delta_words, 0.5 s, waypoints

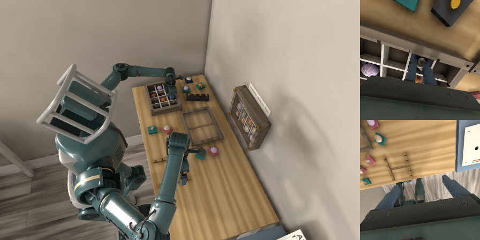R -2 859 422, 0 100 0, 28 0 -96, 110. L -58 1144 1113, 1 100 0, 36 0 -93, 17. Base. Camera 1180, 0 78 62, 100 0 0

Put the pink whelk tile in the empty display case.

L up 14 open 15 B500500500
